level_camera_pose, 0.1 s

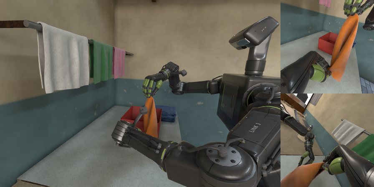R 52 153 684, -33 91 -26, -71 -42 -56, 0, tips 18 37 125, 22 53 126, 3 47 125, -13 47 121, -28 49 109. L 30 341 596, 63 67 40, 52 2 -85, 2, tips 14 -37 124, 17 -57 125, 5 -51 125, -12 -48 121, -28 -49 109. Base. Camera 487, 1 21 98, 100 -4 0
R513538421467591474429458444000t500500500i500500500m500500500r500500500l500500500 L508585399563567540552502415002t500500500i500500500m500500500r500500500l500500500 B500500500

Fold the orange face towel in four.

R513539421465591477424458451000t502537481i497476489m502489493 L506583395556571543556506418000t506465482i503520491m500510495r500499500
